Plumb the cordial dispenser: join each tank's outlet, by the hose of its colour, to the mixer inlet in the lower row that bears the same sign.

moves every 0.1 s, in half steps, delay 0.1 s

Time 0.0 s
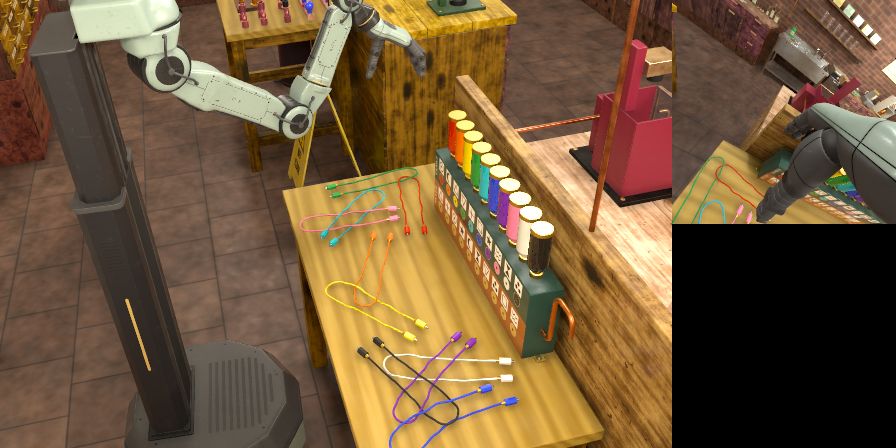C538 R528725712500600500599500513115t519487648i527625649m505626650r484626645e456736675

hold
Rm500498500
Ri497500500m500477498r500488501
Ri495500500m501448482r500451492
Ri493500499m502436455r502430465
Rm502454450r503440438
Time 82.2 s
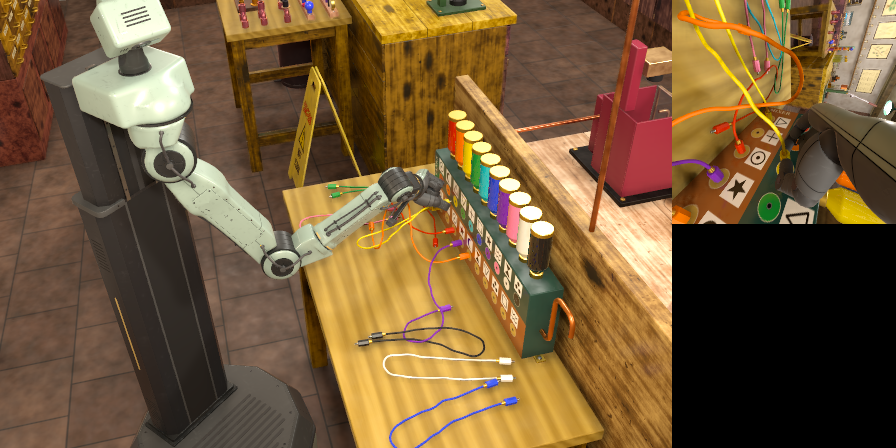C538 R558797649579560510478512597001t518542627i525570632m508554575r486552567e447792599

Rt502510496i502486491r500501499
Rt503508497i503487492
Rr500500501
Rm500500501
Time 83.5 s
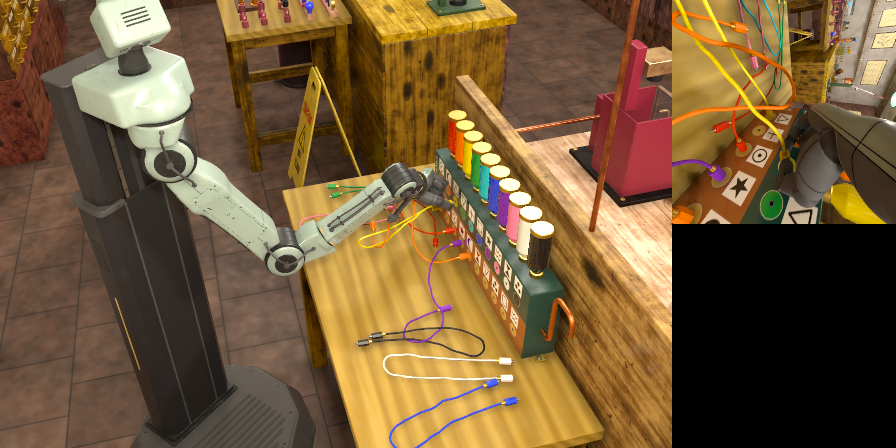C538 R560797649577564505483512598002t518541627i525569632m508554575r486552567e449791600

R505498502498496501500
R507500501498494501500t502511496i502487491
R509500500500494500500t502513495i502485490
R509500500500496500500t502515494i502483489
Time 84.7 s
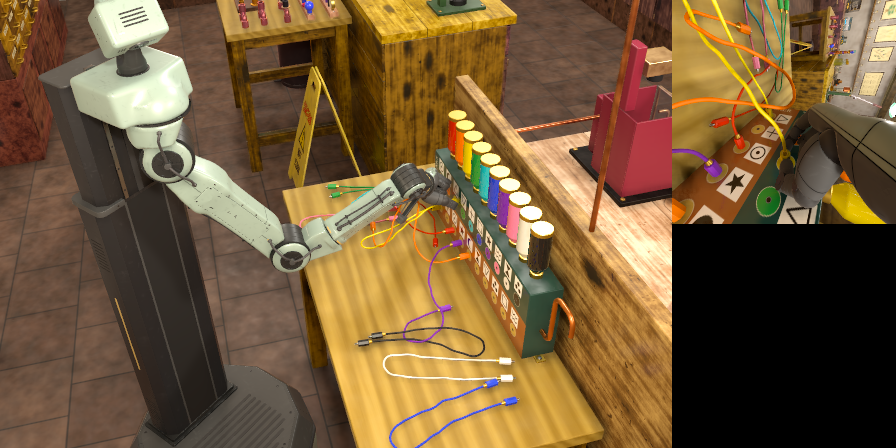C538 R563797650576564511475513596002t518541627i525569631m508554575r486552567e454788600

hold
hold
R504502500
R497500499t505516493i502483490
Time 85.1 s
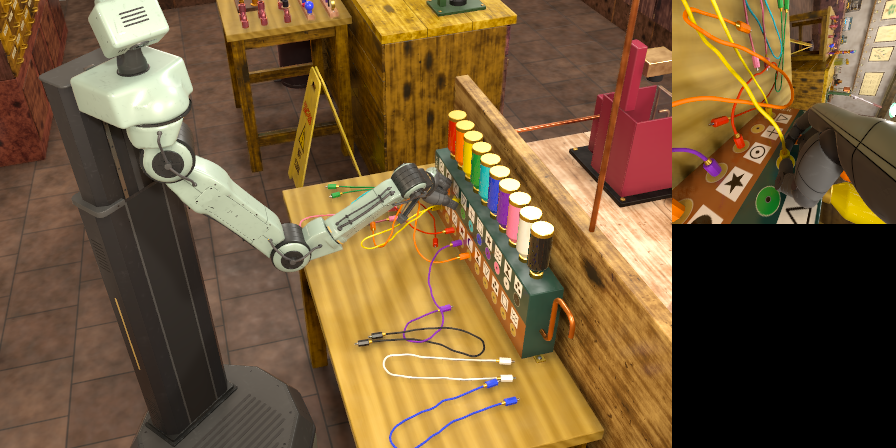C538 R563797650576564511475513596002t518541627i526570632m508554575r486552567e454788600

Rt502505498i501494497
Rt500499500i500500499
Ri500501500
Rt500498500
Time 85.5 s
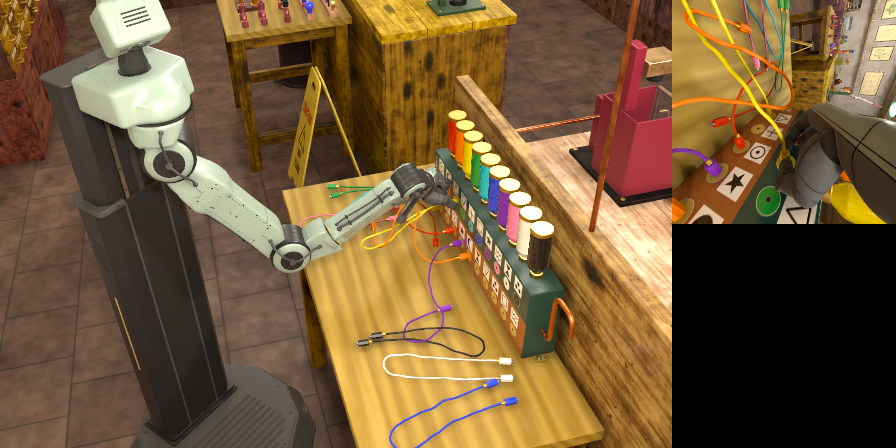C538 R562797650576564511475513596003t518541627i526571632m508554575r486552567e453788600

R500500500i500501500
Rt500496500i500503499
Rt501493502i499507498m500499504r500498503
R498500501500498500500t503494501i499506499m500498508r500497507
Rt503498501i498503500m500498509r501497508
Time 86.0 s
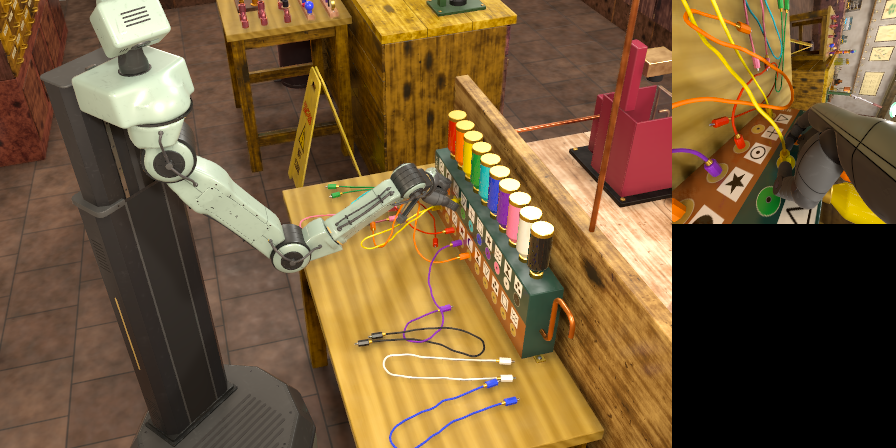C538 R562797650576564511475513596011t519535628i525576631m508554578r486551569e453788600

Rt503502500i499500500m500499509r500498507
Rr500500505
Rm500500504r500500504
hold
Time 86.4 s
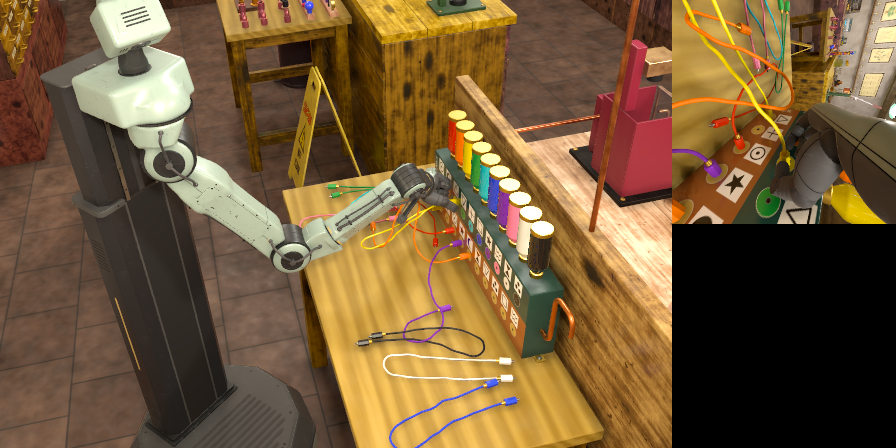C538 R562797650576564512474513596010t522535628i524577631m508552588r486548578e453788600

hold
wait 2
Re497492499
R502502499e495486498
Re492484498
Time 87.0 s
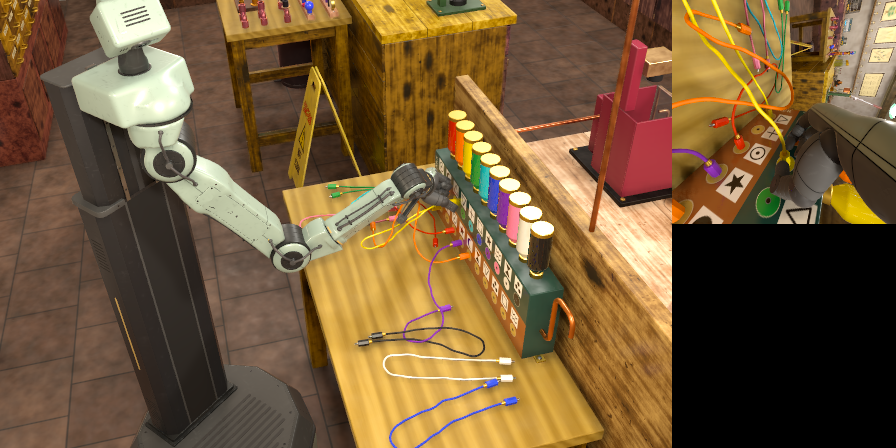C538 R562797650576564512474513596010t522536628i524577631m508552589r487548580e453787600

Re490482499
Re490478499
Re490476499
Re489472497
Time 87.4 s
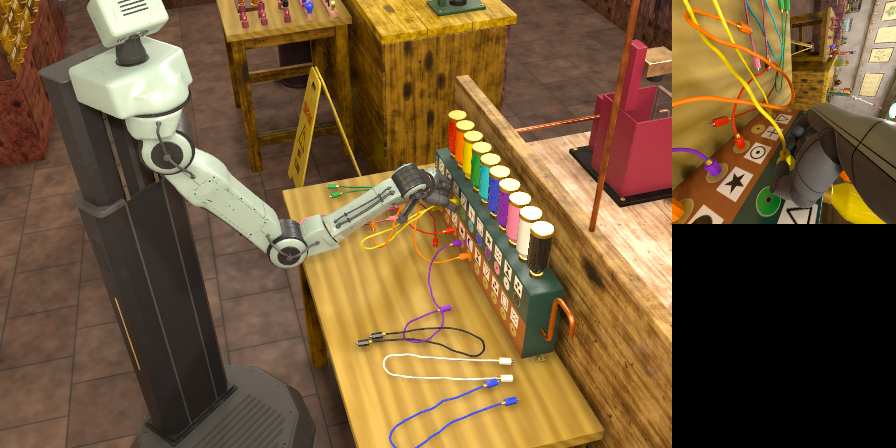C538 R563797650576564512474513596010t522536628i524577631m508552589r487548580e452783599

Re487470498
Re489468497
Re490468499
Re490466499
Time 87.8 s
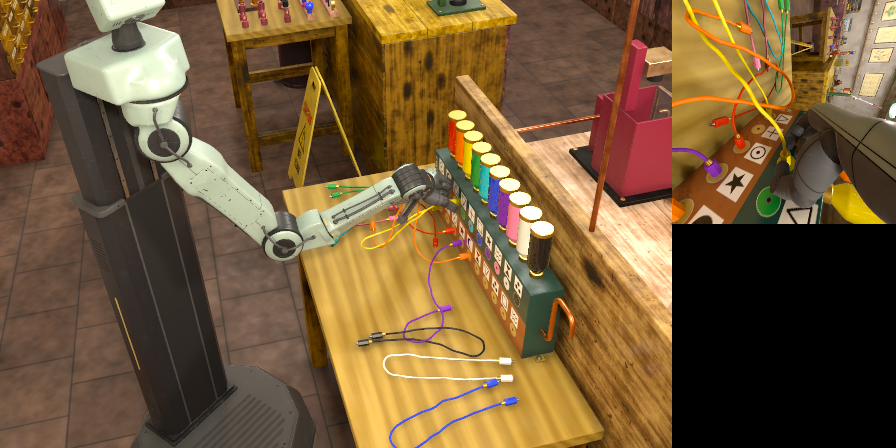C538 R563797650576564512474513596010t522536628i524577631m508552589r487548580e449776599

Re490466499
Re492466498
Re493466499
Re493466499
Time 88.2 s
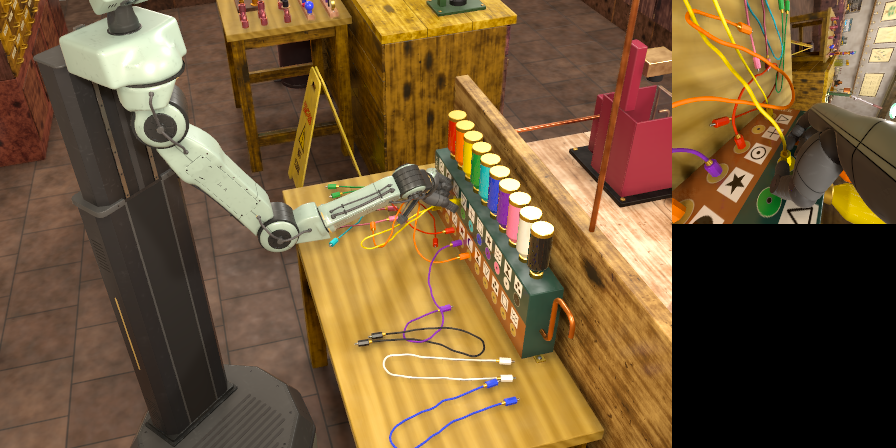C538 R563797650576564512474513596010t522536628i524577631m508552589r487548580e448769599

Re493466499
R497500499e495464498
Re496462500
Re497460499
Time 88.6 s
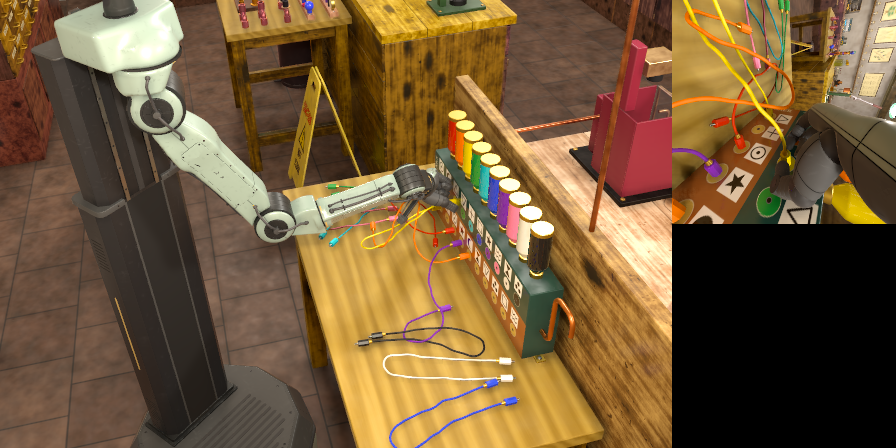C538 R562797650576564512474513596010t522536628i524577631m508552589r487548580e446761598

R500498500e498468501
Re500476500
Re500482500
hold
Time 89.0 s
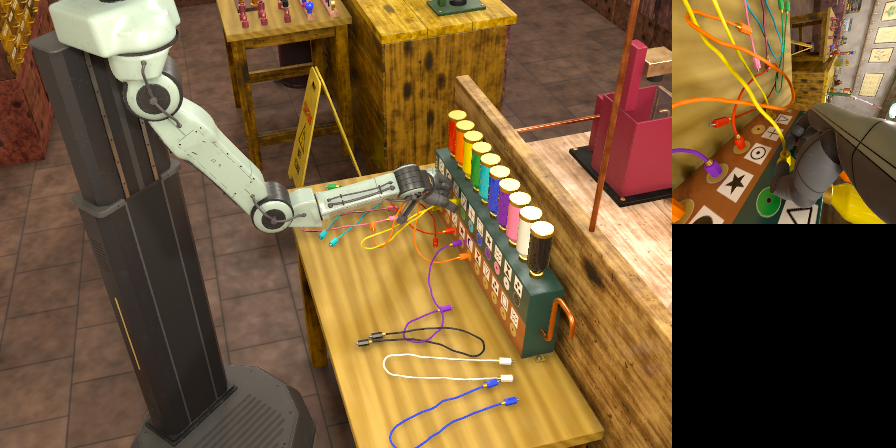C538 R562797650576564512474513596010t522536628i524577631m508552589r487548580e446754598

Re500492500
hold
hold
hold
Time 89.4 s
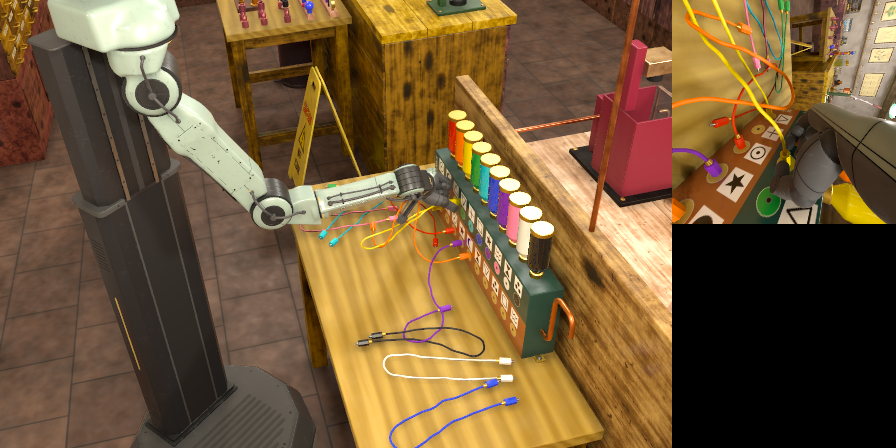C538 R562797650576564512474513596010t522536628i524577631m508552589r487548580e446752598

hold
R486492499
R467486498501500502500t500498501i500502500
R450486501500498509500
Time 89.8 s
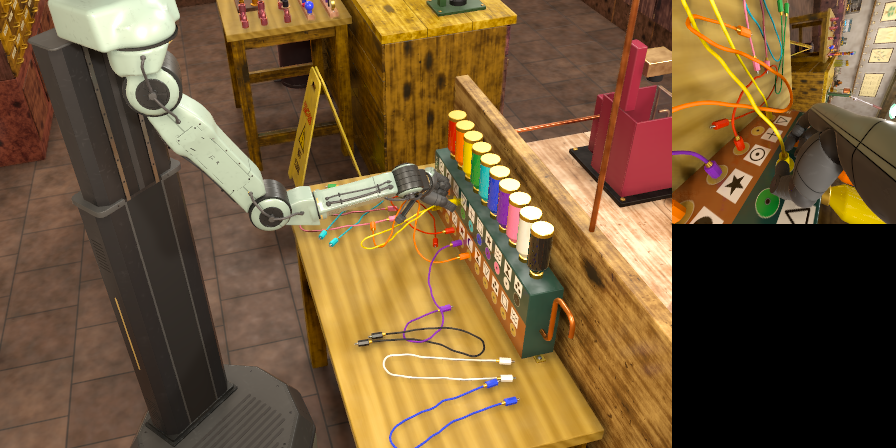C538 R560796650576564512474513596010t522536628i524577631m508552589r487548580e445752598

R437492503497492515500
R430498507495486524500t500499500
R426502512493484529500
R425508514492482530500
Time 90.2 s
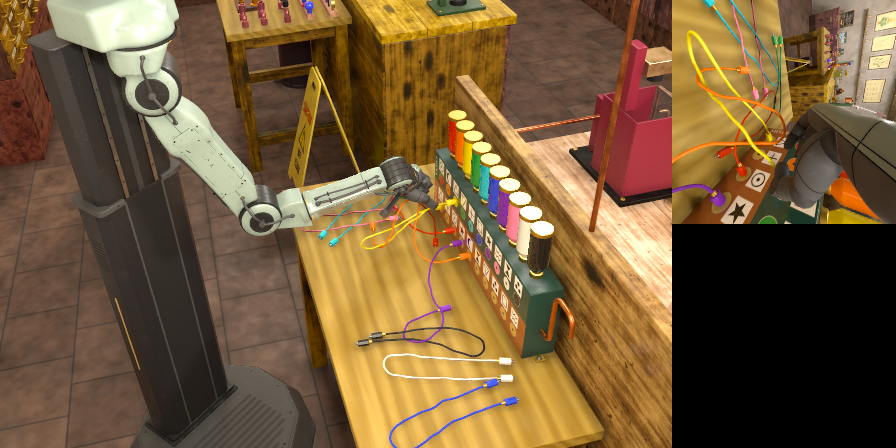C538 R545795651565574515466511593013t522534629i524579631m508552589r487548580e439755597

R425512514490480531500
R424514515488480532500
R425516517488482532500
R426518519485482531500
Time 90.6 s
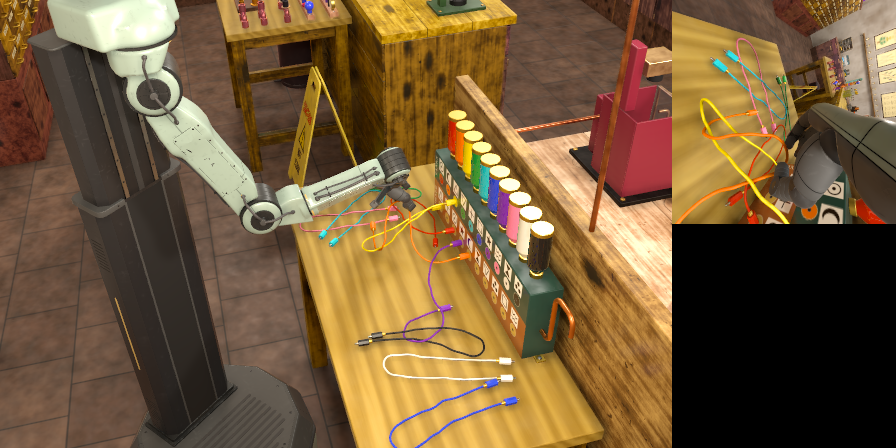C538 R528798654545588517451509587013t522534629i524579631m508552589r487548580e439755599

R426520519484480529500
R426522519484480529500
R427524518483480530500
R428524520482480529500
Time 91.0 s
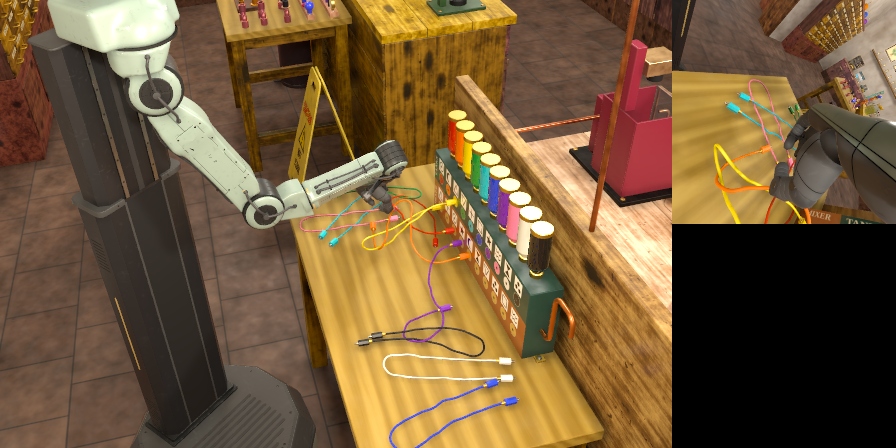C538 R510803658523597511437507578013t522534629i524579631m508552589r487548580e439754603

R428526520481480527500
R428528520480480525500
R429532521480478525500
R431536520477478524500
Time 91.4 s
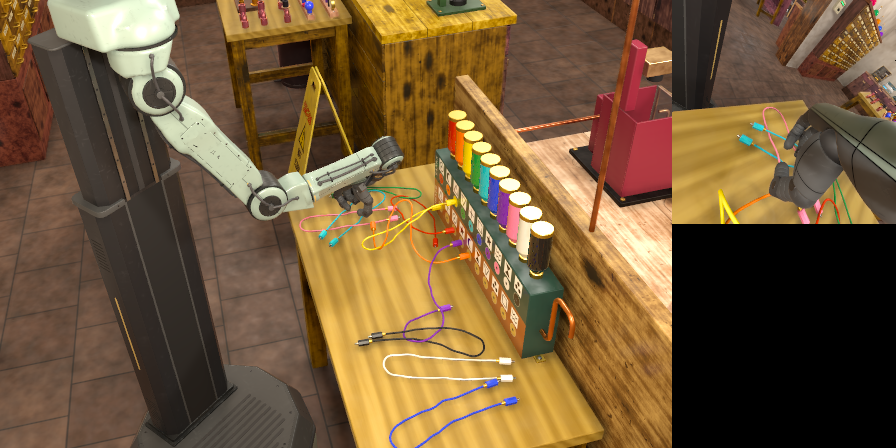C538 R494810662503600497425504566013t522534629i524579631m508552589r487548580e441753609

R435538518476480523500
R445536517477482520500
R457536513479482519500
R471530509481484515500
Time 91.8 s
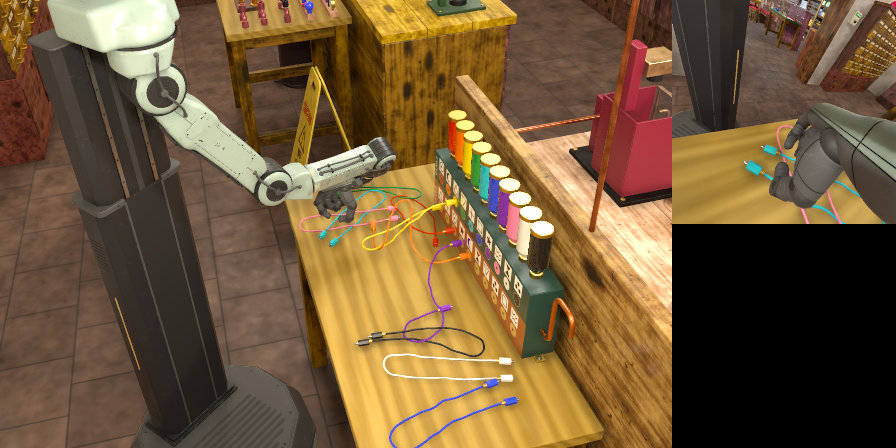C538 R480818665489597479415502553013t522534629i524579631m508552589r487548580e443749618

R485526506485486511500
R492516502492492507500
R496506500497496502500
hold
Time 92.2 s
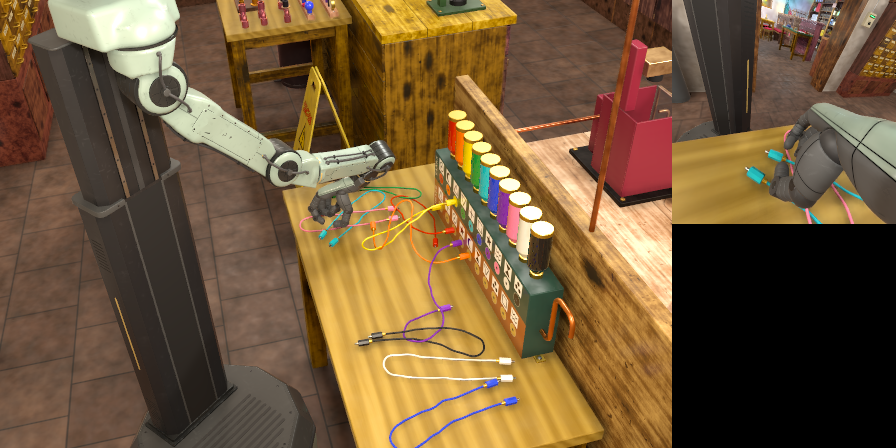C538 R476823665484593468411500545013t522534629i524579631m508552589r487548580e449741627

R502500499500500500500
hold
hold
hold
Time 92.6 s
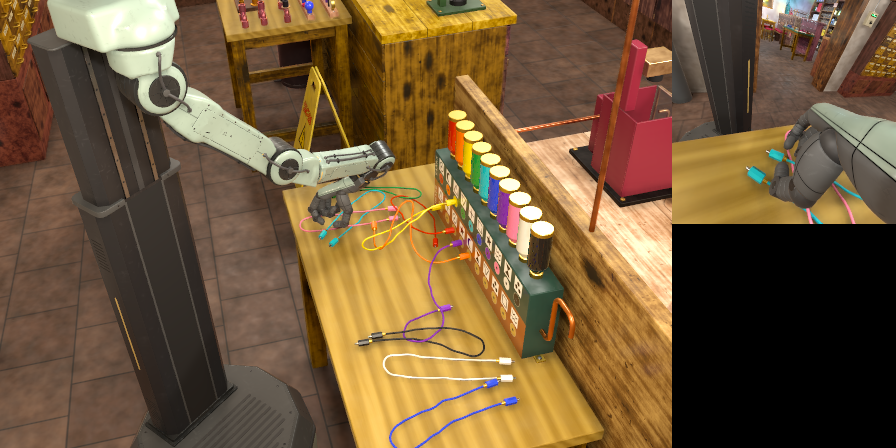C538 R476823665484593467411500545013t522534629i524579631m508552589r487548580e450740627

hold
hold
hold
hold
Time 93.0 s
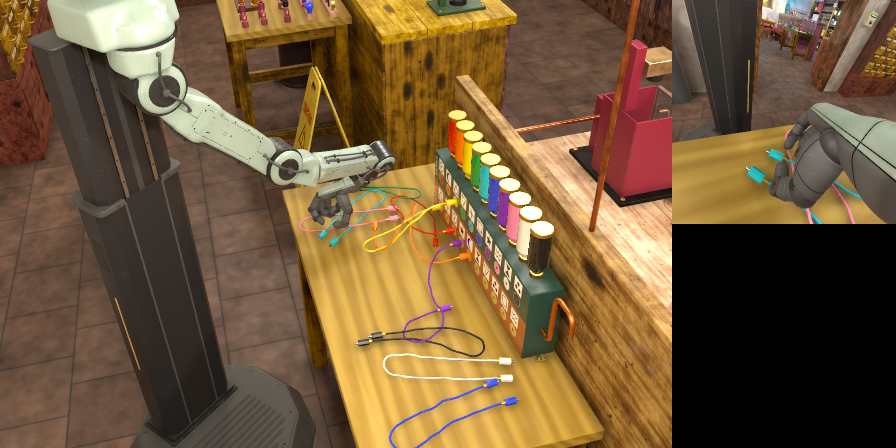C538 R476823665484593468411500545013t522534629i524579631m508552589r487548580e450741627

hold
hold
hold
hold
R488508500500502500500
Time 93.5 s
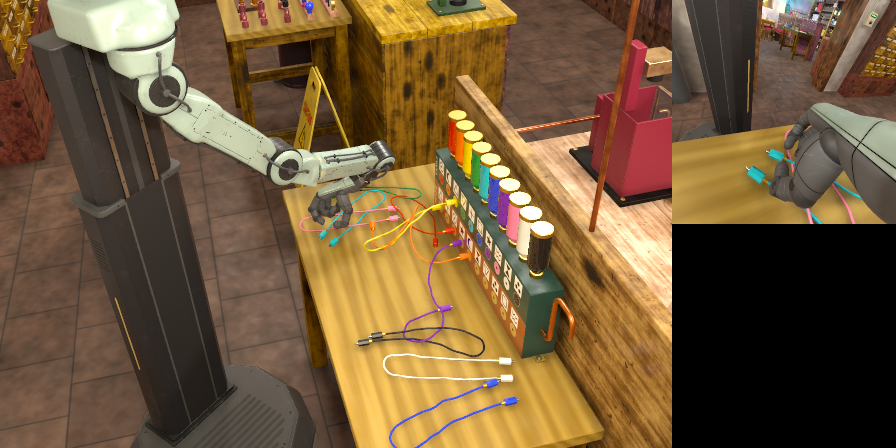C538 R476823665484593468411500545013t522534629i524579631m508552589r487548580e450741627

R478516498501504502500
R478520498501504502500
R487522498
R495524498
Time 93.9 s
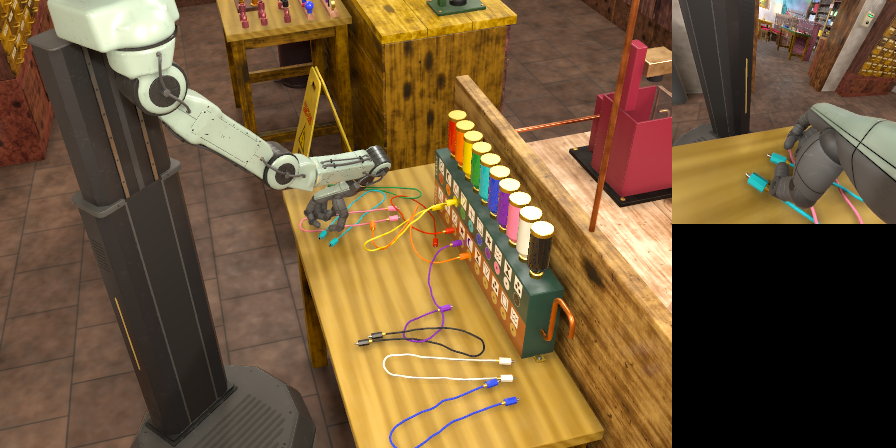C538 R472826665483593468412499547013t522534629i524579631m508552589r487548580e448743626

R498524501t500502500i500498500
R500520500t500505500i500495500
R500516500i500495500
Ri500495500
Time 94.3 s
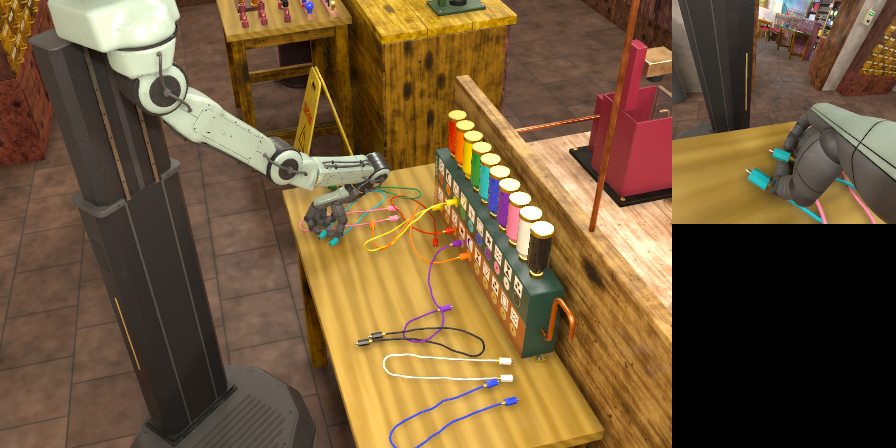C538 R472831665483593468412499547009t522536629i523576631m508552589r487548580e450741628

Ri501495500
Rt500502500i501495500
Rt500503500i501495500
Ri500498500
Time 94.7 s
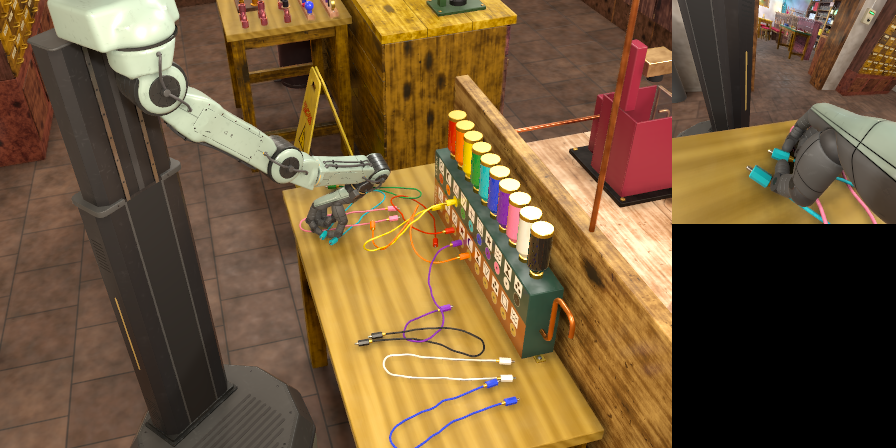C538 R472832665483593468412500547004t523538629i524570631m508552589r487548580e450740628

Rt500504498i501495498
Rt501513494i502487493m500500497r500500497
Rt502520489i504480488m500500496r500500496
Rt502522488i504480487
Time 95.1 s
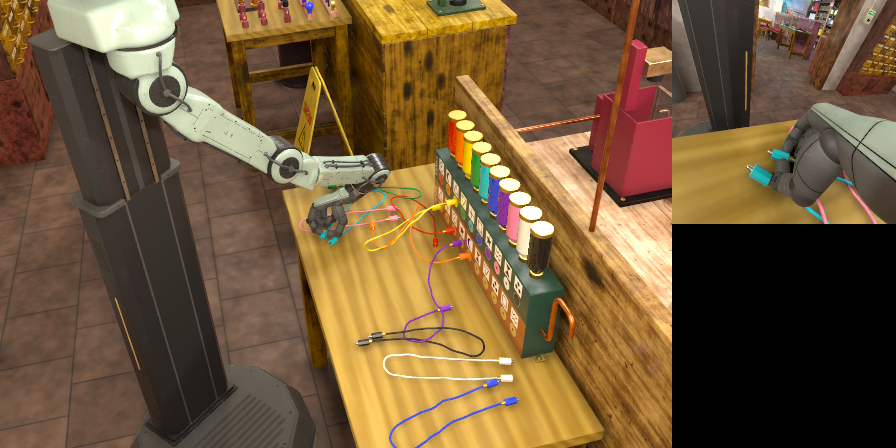C538 R472832665483593468412500547002t522539629i524568631m508552588r487548578e450740628

Rm500500496r500500496
Ri504480488m500500496
Rm500500496r500500497
Rm500500496r500501497
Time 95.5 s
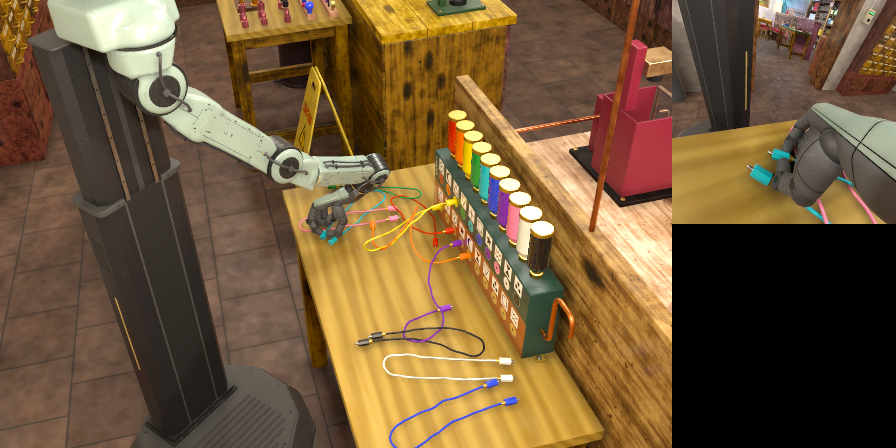C538 R472832665483593468412500547001t522540628i525568630m508552582r487548574e450740628

R500494500
R500488500500502500500t503522489m500500496r500501497
R502482499500510500500
R504476500500518500500i504479487m500501498r500501497
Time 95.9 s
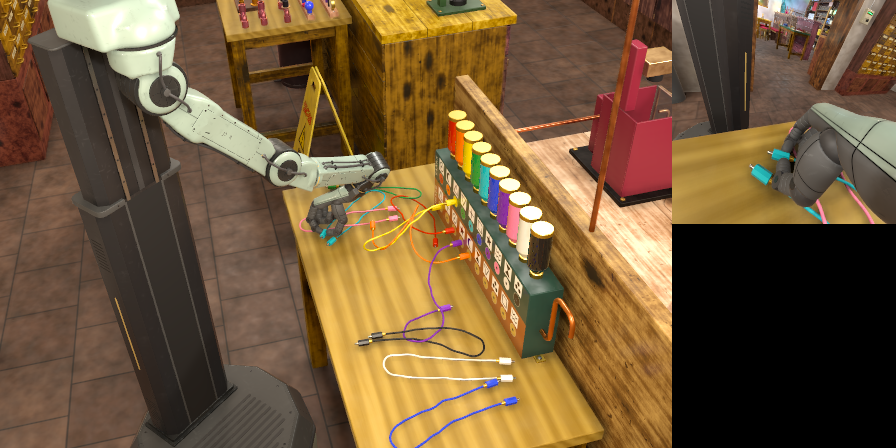C538 R472830665482593469412500548001t522540628i525568631m508552578r487550570e449741627

R509476500500528500500
R512474500500534500500t503522488m500502499r500502498
R512474500499538498500
R513476502497538499500
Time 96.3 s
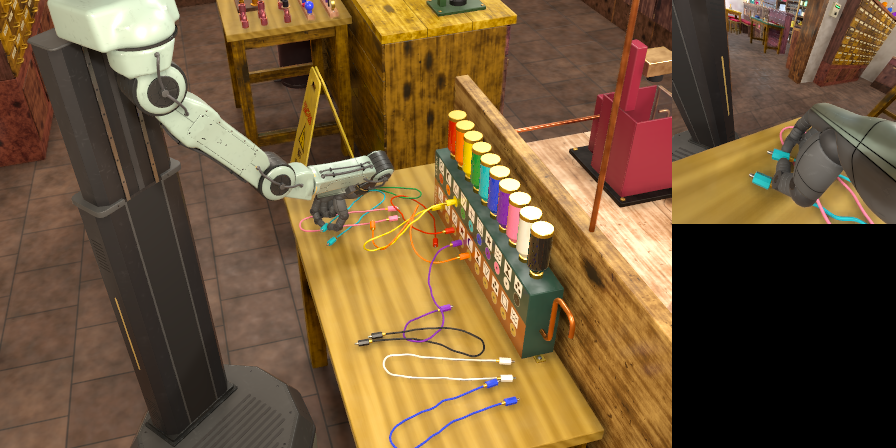C538 R474824665476593473426500567001t522540628i525568631m508554576r487551567e445747620

R513476502498538501500
R515476503500538500500
R517478502500536500500
R517478502500536500500
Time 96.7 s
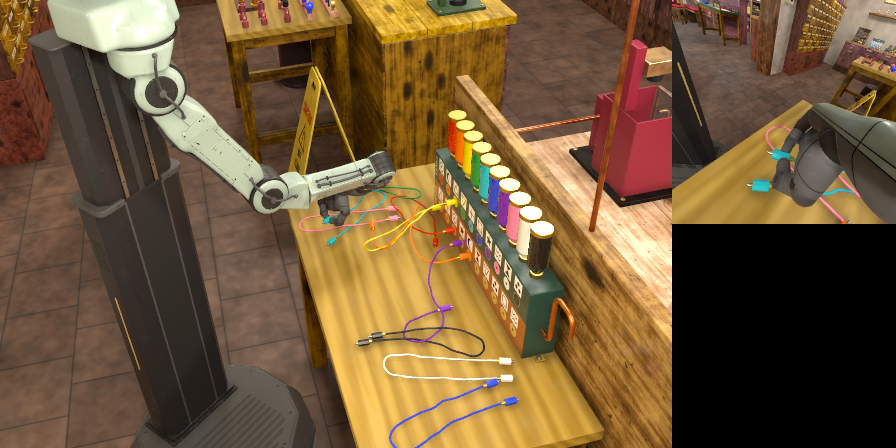C538 R477819666470593480448501586002t522540628i525568631m508554576r487552567e441751613

R517478502500538500500
R517478502498538501500
R518478504498538501500
R518480504498536501500
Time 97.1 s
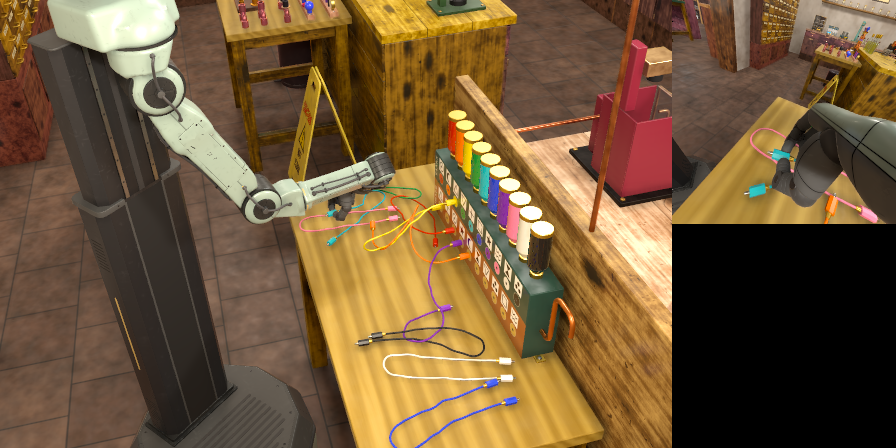C538 R481814667465593489475502597002t522540628i525568631m508554576r487552567e437755608

R520480503499536498500
R519480501499538498500
R520480503500538500500
R518482504500536500500
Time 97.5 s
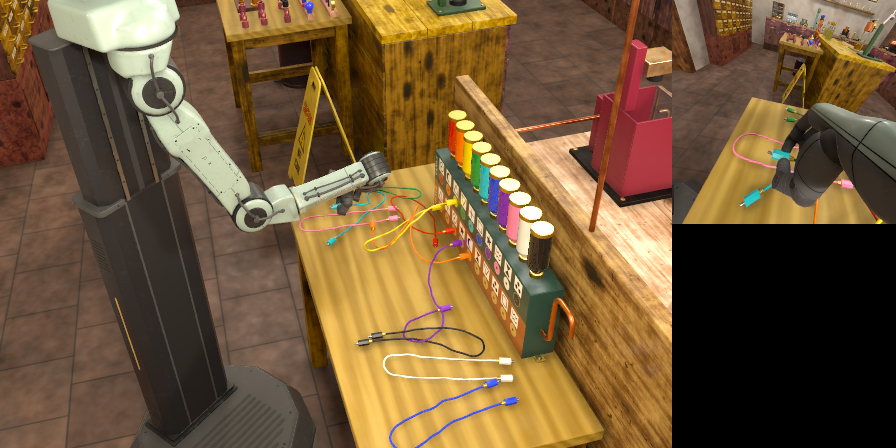C538 R485809668463593499504503600002t522540628i525568631m508554576r487552567e432757604

R520482503498538501500
R520482503498538501500
R520482503500536500500
R518482504500536500500
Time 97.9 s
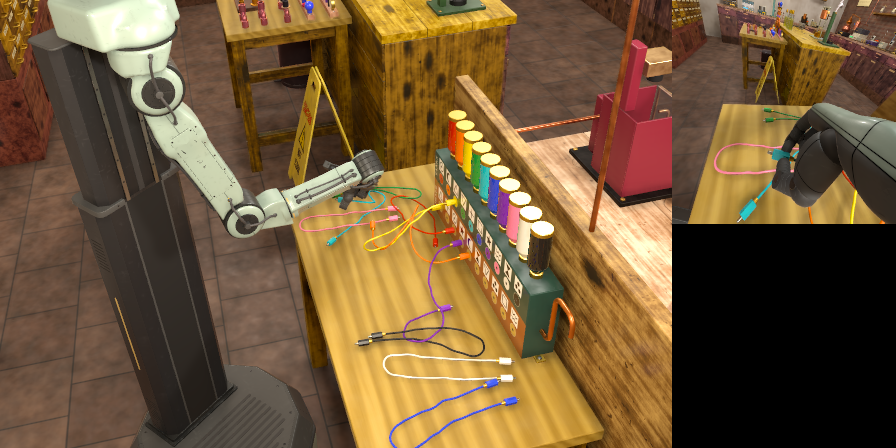C538 R489805670463593509532504595002t522540628i525568631m508554576r487552567e427760601

R519482505500538500500
R519482505498538501500
R520482503498538501500
R520482503500538500500
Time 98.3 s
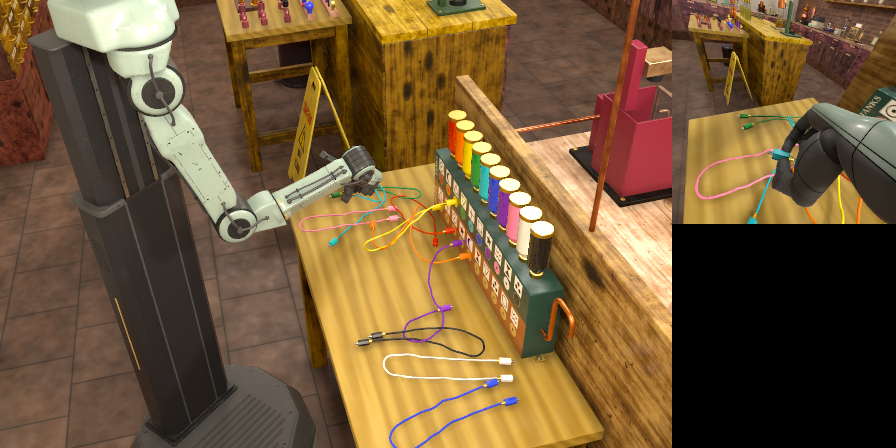C538 R494801671467593518558505581002t522540628i525568631m508554576r487552567e422761599

R521482504500536500500
R521482504500536500500
R519484505498538501500
R519484505498538501500
